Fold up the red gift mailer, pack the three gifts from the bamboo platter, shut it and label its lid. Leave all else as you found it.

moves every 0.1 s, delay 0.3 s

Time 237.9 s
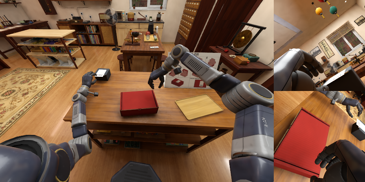C545 R533603362513599499401513508026t515527624i521567626m504567625r488568622l472570609e593559299 L413621410508546589497589454028t515475625i521432625m504432625r488431622l472429609e433627282

L502498512
L501499509
hold
L500499500
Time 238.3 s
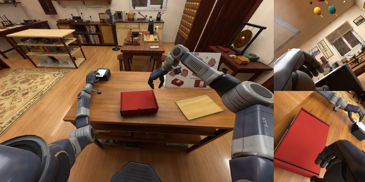C545 R533603362513599498401513508026t515527624i521567626m504567625r488568622l472570609e593559299 L415624420508546589496589455028t515475625i521432625m504432625r488431622l472429609e434620292

hold
hold
hold
hold
hold
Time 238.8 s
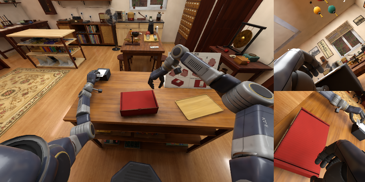C545 R533603362513599498401513508026t515527624i521567626m504567625r488568622l472570609e593559299 L415624422508546589496589454028t515475625i521432625m504432625r488431622l472429609e434619293

L501498498
hold
L500498498
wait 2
Lt500494500i500503501m500504501r500505500l500505500
hold
Lt500494500i500505500m500505500r500505500l500505500
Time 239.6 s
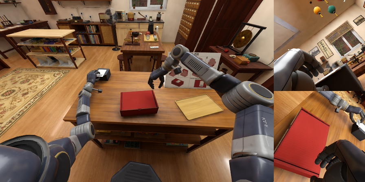C545 R533603362513599498401513508026t515527624i521567626m504567625r488568622l472570609e593559299 L415624422508546588496589454028t515475625i521432625m504432625r488431622l472429609e434620293

Lt500495500i500507500m500506500r500505500l500505500
Lt500495500i500506500m500506500r500505500l500505500
Lt500495500i500506500m500506500r500505500l500505500
Lt500495500i500507500m500506500r500505500l500505500
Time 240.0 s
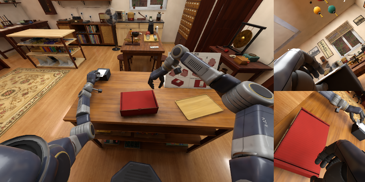C545 R533603362513599498401513508026t515527624i521567626m504567625r488568622l472570609e593559299 L415624422508546589496589454016t515468625i521438626m504438626r488438622l472435609e434620293

Lt500495500i500507500m500506500r500505500l500505500
Lt500495499i500506499m500506499r500505500l500505500
Li500503499m500502499r500506500l500506500
Lt500494498i499505498m500502498r500507500l500508500
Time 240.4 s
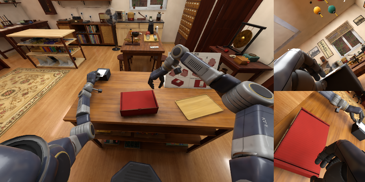C545 R533603362513599498401513508026t515527624i521567626m504567625r488568622l472570609e593559299 L415624422508546589496589454003t515463625i521445626m504445626r488444622l472442609e434620293

Lt501489496i499508497m501504498l500506500
Lt501485494i499510496r500503498
Lm500504498r501505498
Lt501487495m500504498
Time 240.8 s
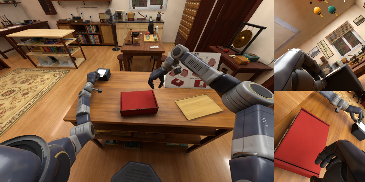C545 R533603362513599498401513508026t515527624i521567626m504567625r488568622l472570609e593559299 L415624422508545589496589455000t515461624i521447626m504446625r487449623l472450609e433620293

Lr501505498
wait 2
L500495499
L501489500
L501484500
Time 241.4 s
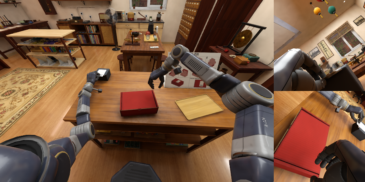C545 R533603362513599498401513508026t515527624i521567626m504567625r488568622l472570609e593559299 L415623422508545589495589455000t515460624i521447626m504447625r487449623l472451609e433620293

L501482501
L501482502
L501482503e494495504
L501482504e493494504
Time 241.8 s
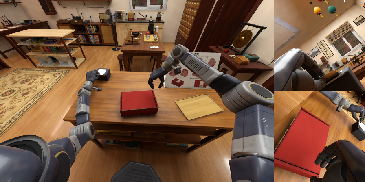C545 R533603362513599498401513508026t515527624i521567626m504567625r488568622l472570609e593559299 L415620422508546588496589454000t515459624i521448625m504448625r487452621l472451609e433619293

L501481504e494493506
L500478505e494492506
L501475504e493492506
L501475503e493492506
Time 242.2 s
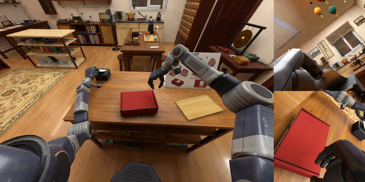C545 R533603362513599498401513508026t515527624i521567626m504567625r488568622l472570609e593559299 L415612425508546588496589454000t515459623i521448625m504447625r488453621l472451609e430617295

L502480502e494493505
L503488500e497497502
L505495497e500501499
L509499493500499500500e502505495
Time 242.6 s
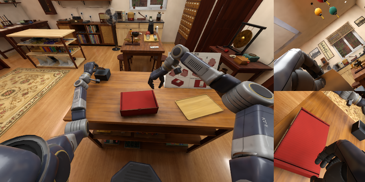C545 R533603362513599498401513508026t515527624i521567626m504567625r488568622l472570609e593559299 L415602427508546588496589454000t515459623i521448625m504447625r488453621l472451609e426614296

L513499490e502508491
L517499486e501510487
L520499483500499500500t502489496e500512484
L525499480500498500500e496512481
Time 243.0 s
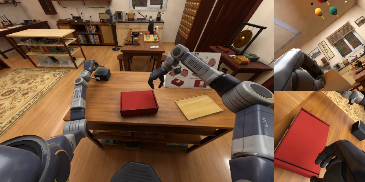C545 R533603362513599498401513508026t515527624i521567626m504567625r488568622l472570609e593559299 L418600426507546589496589454000t515459623i521448625m504447625r488453621l472451609e426616294

L527499478
L522499481500499500500
L516497487e502505491
L514497489e522511496
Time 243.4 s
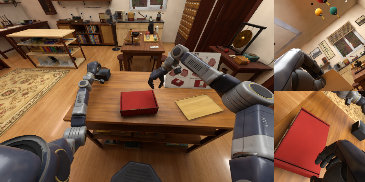C545 R533603362513599498401513508026t515527624i521567626m504567625r488568622l472570609e593559299 L426600419506546589497589454000t515459623i521448625m504447625r488453621l472451609e425620288

L514498489e530513496
L512500490500499500500
L511499490
L520499483500499500500
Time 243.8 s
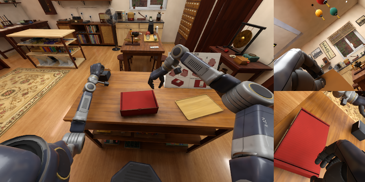C545 R533603362513599498401513508026t515527624i521567626m504567625r488568622l472570609e593559299 L434600413505546589497589454000t515459623i521448625m504447625r488453621l472451609e430625282

L533498473500498500500
L541500466500498500500
L541501464500497500500
L538500466500497500500e530508471
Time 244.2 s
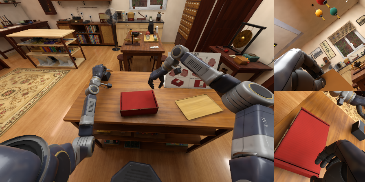C545 R533603362513599498401513508026t515527624i521567626m504567625r488568622l472570609e593559299 L442600407504546589498589454000t515459623i521448625m504447625r488453621l472451609e444631276

L535500470500498501500e520505473
L532500472500498500500e516503475
L533500472500498500500e512502476
L532500472500498500500e505502478
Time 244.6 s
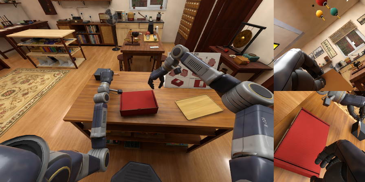C545 R533603362513599498401513508026t515527624i521567626m504567625r488568622l472570609e592559299 L457600393501546589500589454000t515459623i521448625m504447625r488453621l472451609e455634266

L534500470500498500500
L538499467500498500500
L541499465500498500500
L541499464500498500500
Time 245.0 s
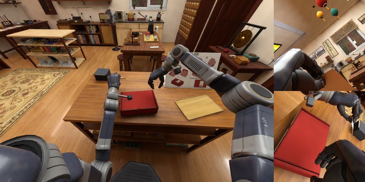C545 R533603362513599498401513508026t515527624i521567626m504567625r488568622l472570609e592559299 L472601380498546589501589454000t515459623i521448625m504447625r488453621l472451609e459636252

L541500464500498500500
L542500464500498500500
L542501463500498500500
L542501463499498500500
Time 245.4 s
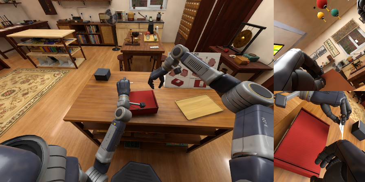C545 R533603362513599498401513508026t515527624i521567626m504567625r488568622l472570609e592559299 L490600365495545589502589455000t515459623i521448625m504447625r488453621l472451609e454636248

L533501471499498500500
L516500486
L504500496
hold
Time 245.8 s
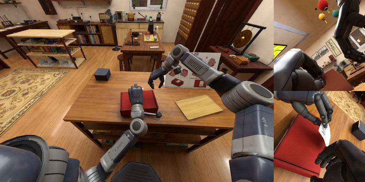C545 R533603362513599498401513508026t515527624i521567626m504567625r488568622l472570609e592559299 L505600351493545589504589455000t515459623i521448625m504447625r488453621l472451609e454636248

hold
hold
L500500499
L500501500
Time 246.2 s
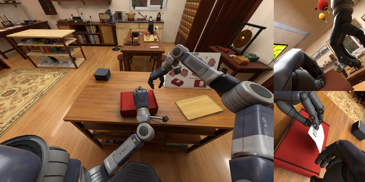C545 R533603362513599498401513508026t515527624i521567626m504567625r488568622l472570609e592559299 L509600347492545589505589455000t515459623i521448625m504447625r488453621l472451609e456636249

hold
hold
hold
L498506499
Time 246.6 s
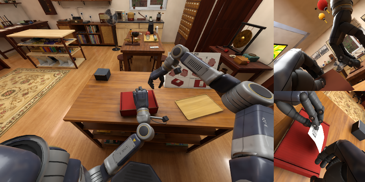C545 R533603362513599498401513508026t515527624i521567626m504567625r488568622l472570609e592559299 L509601348492546589504589455000t515459623i521448625m504447625r488453621l472451609e456636249

L498513499
L498515498
R496500499 L499513496
R477503497 L500513492
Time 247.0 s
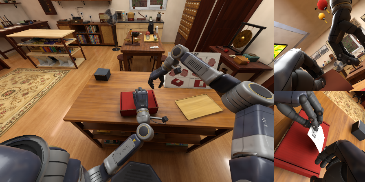C545 R533603362513599498401513508026t515527624i521567626m504567625r488568622l472570609e592559299 L509604348492546589504589455000t515459623i521448625m504447625r488453621l472451609e454636248

R457506495 L500513490
R451511494501500500500e478504511 L499513491
R457515494e481504509 L500513492
R474520494 L501514493
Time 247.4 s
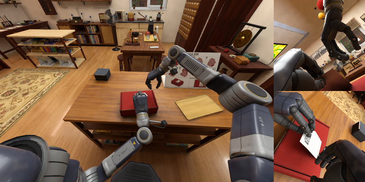C545 R524604361513599498401513508026t515527624i521567626m504567625r488567622l472570609e587561302 L509610345492546589504589455000t515459623i521448625m504447625r488453621l472451609e450636248

R490524493500500501500 L501513494
R499525493 L501507496t503489497
R501522493
R501517495
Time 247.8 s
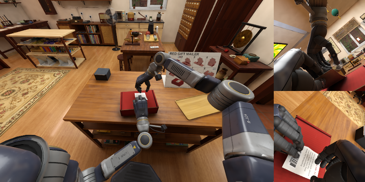C545 R512613359513599499401513508026t515527624i521567626m504567625r488567622l472570609e583564304 L509615342492546589504589455000t515459623i521448625m504447625r488453621l472451609e447636247

R500512496 L499500499
R501509497
R502508498
Ri501504501e499500500
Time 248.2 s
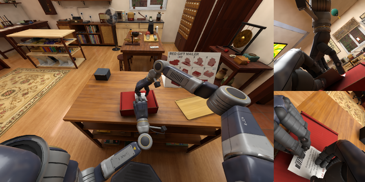C545 R511619357511599499401511508024t515527624i520565625m504567625r488567622l472570609e585568303 L509616342492546589504589454000t516459624i521448625m504447625r488453621l472451609e447636248

Ri501505502
Ri501506502
Ri501507502 L500499499499500500500t501492497i499506498m500502499
R503507498500500498500 L500498501490500499500t500497499i500502499m500501499
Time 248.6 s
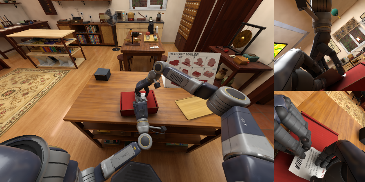C545 R511620357510599499401511508024t515526624i521564624m504567625r488567622l472570609e585569303 L509617342492546589504589454000t516459624i521448625m504447625r488453621l472451609e447636248

Ri501508502 L499497503481500498500t500501500i500499500m500499500r500499500l500499500
Ri501508502 L499497503477500498500t500502500i500498500m500498500r500497500l500497500
Ri501509502 L500497502477500498500t500503500i500496500m500496500r500496500l500496500
L500498502477500498500t500505500i500496500m500495500r500495500l500495500
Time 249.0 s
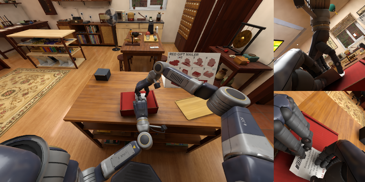C545 R511620357511599499401511509024t515526624i521565624m504567625r488567622l472570609e585569303 L509617343492558581506581442000t516460624i521447625m504446625r488453621l472451609e450636248

Ri501509502 L500499502477500498500t499510500i500492500m500493500r500489500l500487500e542495505
Ri501510502 L500500502476500498500t499511500r500488501l500490500
Rm500501501 L500500502476501497500t499508500l499492500
Ri500510503 L500499502478501497500t499505500l500497500
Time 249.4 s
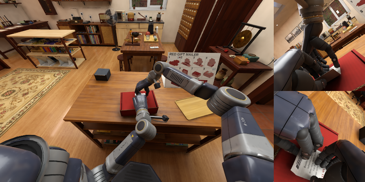C545 R511620357511599500401511509025t515526624i521565625m504567625r488567622l472570609e585569303 L509617343494583556508556418009t516465624i521442625m504441625r488446620l473444609e465635250

Ri500511503 L500499500480500498500t499502500
L500499495483500499500t500498500
L500497488488500499500t500496500
L498493485494501499500
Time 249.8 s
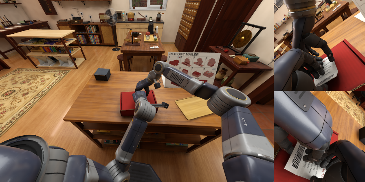C545 R511620357511599500401511509025t515526624i521566625m504567625r488567622l472570609e585568303 L509618343498596529509529405020t515472624i521438625m504438625r488438621l472436609e479630254

Ri501511501 L495489486498502500500
L484486490501508500500
L471484494503515500500
L461483496503519499500
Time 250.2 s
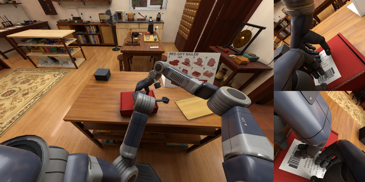C545 R512620357511599499401511509025t515526624i521566626m504568626r488567622l472570609e585568303 L508615337499599514507514401016t515469624i521438625m504438625r488438621l473436609e487626258

Ri501511502 L456482496503522499500
L454483495504523499500
L457484495504522500500e503492529
Ri500512502 L474490497503514500500
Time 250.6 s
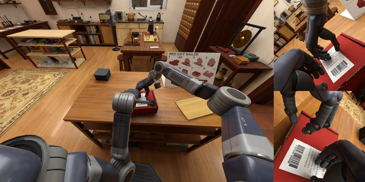C545 R512620358511599500401511509025t515526624i521566625m504567625r488567622l472570609e585568303 L494608335505598518481518404016t515469624i521438625m504438625r488438621l473436609e484627262

L492496499
hold
Ri500513502
R500506499
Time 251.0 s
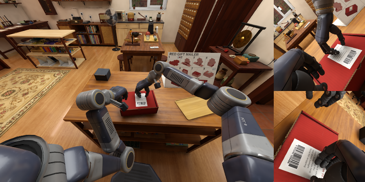C545 R512620357511599499401511509025t515526624i521566625m504567625r488567622l472570609e585568303 L482603334509597521461523411016t515469624i521438625m504438625r488438621l473436609e484625270

R500500499i501513502
R500494500
R499491505
R498491510i500497499
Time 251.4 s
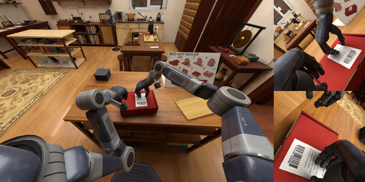C545 R512620357511599499401511508027t515526624i521570626m504568626r488567622l472570609e585568303 L482603334509597521461523411016t515469624i521438625m504438625r488438621l473436609e484625270

R498499510i499490498
R499507507i499490498
R500510503
R500509500i500497500e499501500
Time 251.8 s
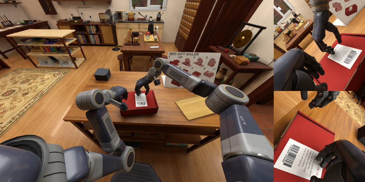C545 R512617361512599499401512508029t515526624i521574626m504568626r488567622l472570609e582567304 L482603334509597521461523411016t515469624i521438625m504438625r488438621l473436609e484625269

R501506499
R502505499m500501500
R502500499
R502494495
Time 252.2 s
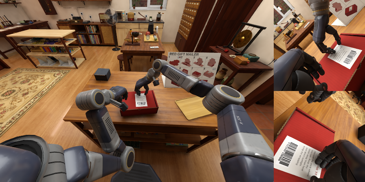C545 R511620362511599499401511508025t515526624i521567625m504566625r488567622l472570609e581568305 L482603334509597521461523411016t515469624i521438625m504438625r488438621l473436609e484625269

R503491478
R504491462
R503499468
R501507484e509502495
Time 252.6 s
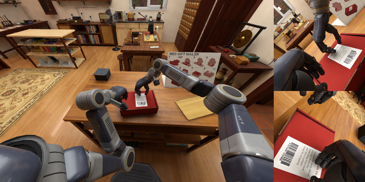C545 R512618360512599499401512508026t515526624i521567625m504567625r488567622l472570609e581567304 L482603334509597521461522411016t515469624i521438625m504438625r488438621l473436609e484625269

R500511495
R499509499
R499506499
R501504499
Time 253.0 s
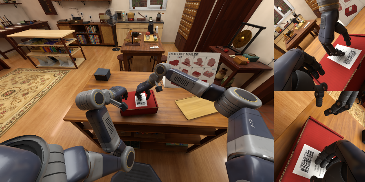C545 R513620350512599499401512509026t515526624i521567625m504567625r488567622l472570609e590568300 L482603334509597521461523411016t515469624i521438625m504438625r488438621l473436609e484625269

R501498499i500503501m500501501
R501492497
R501489487
R502491478
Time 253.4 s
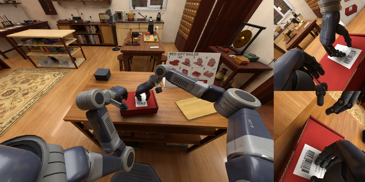C545 R513620350512599499401512509025t515526624i521566625m504567625r488567622l472570609e590568300 L482603334509597521461523411016t515469624i521438625m504438625r488438621l473436609e484625269

R502499480e510499494
R501508488i500499500e505500497
R500511495e501505499
R499509499e499506500 L499500500
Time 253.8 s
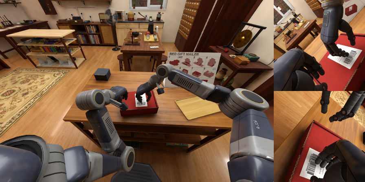C545 R513617343512599499401512508026t515526624i521568626m504568626r488567622l472570609e594567298 L482604334509597521461523411016t515469624i521438625m504438625r488438621l473436609e484625269

R499505500
R500504499i500501500
R501504499i500502500
Ri500503500
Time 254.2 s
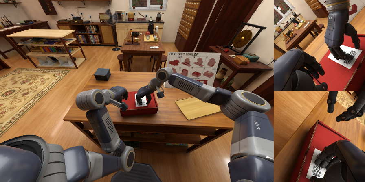C545 R513621342512599499401512508024t515526624i521566625m504566625r488567622l472570609e595568297 L482604334509597521461523411016t515469624i521438625m504438625r488438621l473436609e484625269

hold
Ri500503501m500502501
R501501499t500495500i500508501m500507501r500505500l500505500 Lt500505500i500495500m500495500r500495500l500495500
R501490499t500487500i500519500m500516500r500512500l501511500 L497498497t500513500i500487500m500487500r500489500l500488500
R501478499t500484500i500525500m500522500r500516500l500515500 L494496495t500521500i500480500m500483500r500482500l500480500
R506471498i500514500m500514500 L492496494i500483500m500483500l500485500
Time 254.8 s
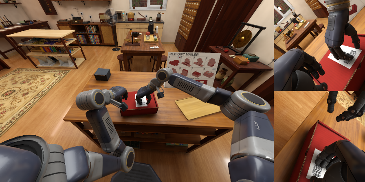C545 R513621342511599499401511508025t515526624i521566625m504567625r488568622l472570609e595568297 L482604334509597521461523411016t515469624i521438625m504438625r488437621l473435609e484625269

R515471496i500502500m500504500l500506500e511484494 L492496494m500490500r500489500
R531473494i500496500m500498500e521485486 L492496494i500497500l500496500
R545475492e527492480 L493495495l500498500
R553478491e530495473
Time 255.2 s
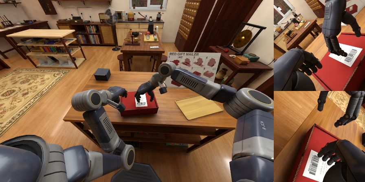C545 R517610341512599499401512508062t515510624i521588625m504587625r488584622l472586609e598562296 L479602332509597521461523411058t515489624i521416625m504417625r488418622l473415609e485624271

R557481490i500499500e530496470
R559484490e527499470
R555487491e522499472
R533493494e513498482 L499500499
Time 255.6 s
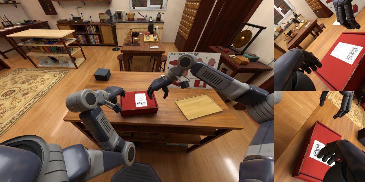C545 R539600338512599500401512509060t515509624i521585625m504585625r488584622l473587609e610560284 L477601331509597521461523411060t515491624i521416626m504416625r488416622l473413609e485623273

R510497497e502499497
hold
hold
hold
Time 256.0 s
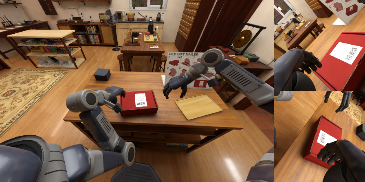C545 R554597335512599499401512508060t515509624i521584625m504585625r488584622l473587609e617560276 L477601331509597521461523411060t515491624i521416626m504416625r488416622l473413609e485623273

hold
L499499498
hold
hold
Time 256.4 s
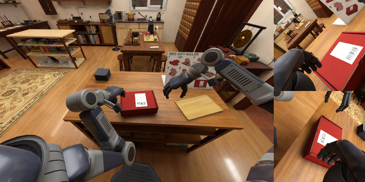C545 R554596335512599499401512508060t515509624i521584625m504585625r488584622l473587609e617559276 L477601331509597521461523411060t515491624i521416626m504416625r488416622l473413609e485623273

hold
hold
hold
hold
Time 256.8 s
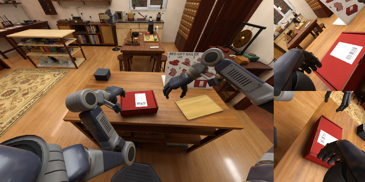C545 R554597335512599499401512508060t515509624i521584625m504585625r488584622l473587609e617559276 L477601331509597521461523411060t515491624i521416626m504416625r488416622l473413609e485623273

hold
hold
hold
hold
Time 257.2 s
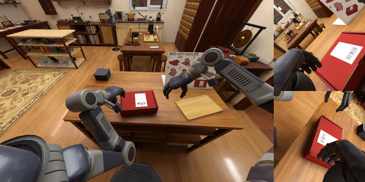C545 R554597335512599499401512508060t515509624i521584625m504585625r488584622l473587609e617559276 L477601331509597521461523411060t515491624i521416626m504416625r488416622l473413609e485623273

done
